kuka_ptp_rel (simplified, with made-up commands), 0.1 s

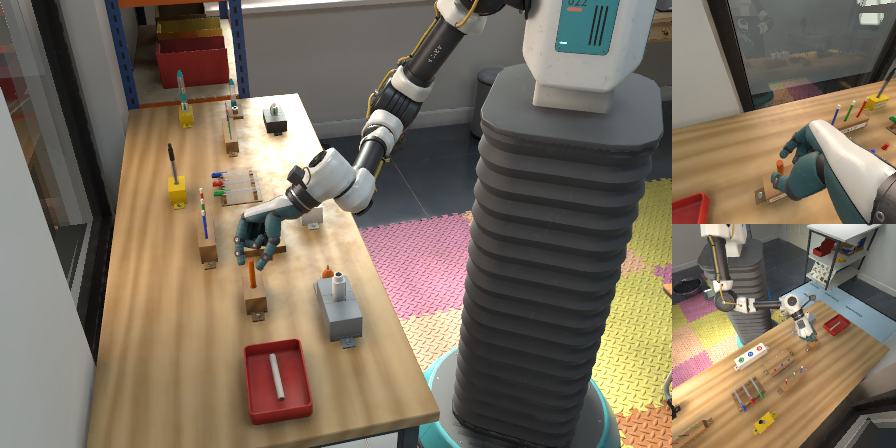R joints -12 32 99 -18 -62 125, 430 -531 100, 61 -3 -79, -4 -100 0, 12, tips 15 28 124, 15 66 126, 6 43 74, -10 40 66, -22 39 60. Torso joints 447. Base. Camera 1201 -44 804, -76 -31 -57, -37 93 -1

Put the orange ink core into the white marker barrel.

GRIP(4.3)
